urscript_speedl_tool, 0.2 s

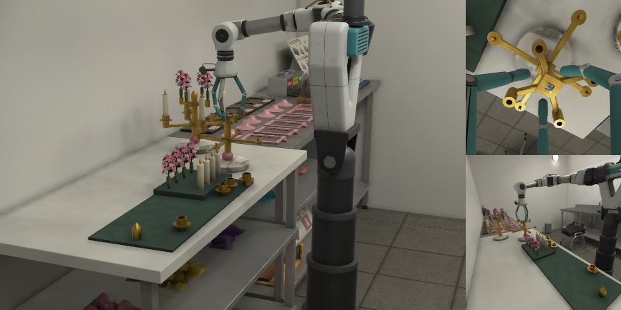R -21 535 2506, 2 100 5, 30 -6 95, 52, tips 0 -28 199, 30 17 199, -30 17 200. Base. Camera 728, 0 26 97, 100 0 0

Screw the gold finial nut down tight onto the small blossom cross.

speedl(in_tool([-0.001, 0.001, -0.016, 0.00, 0.00, 0.00]), a=5)
rq_move(176)
set_thumb([0.000, 0.000, 0.000])
set_index([-0.011, -0.005, -0.002])
set_middle([0.007, -0.003, 0.000])
set_base([0.000, 0.000, 0.00])
